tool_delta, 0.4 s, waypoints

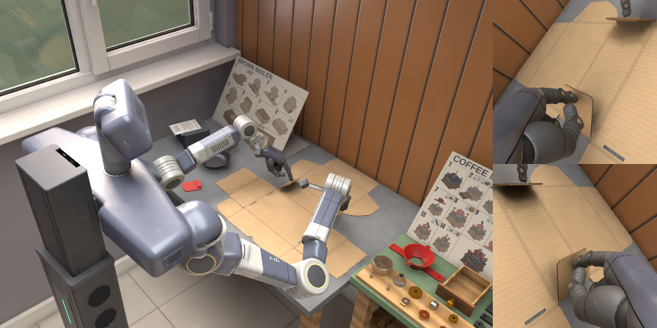R 279 1115 1167, -5 100 -5, 33 6 94, 0, tips 33 78 95, 30 110 121, 5 40 64, -10 38 59, -22 38 55. L 105 1115 1367, -6 100 -5, -98 -7 -19, 0, tips 33 -78 94, 32 -112 121, 5 -40 64, -10 -38 59, -22 -38 55. Base. Camera 1175, 0 61 79, 100 -1 0

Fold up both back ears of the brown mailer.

R525512525503496499500t500500500i498497501m500500500r500500500l500500500 L524488525498496501500t500500501i495503501m500500500r500500500l500500501
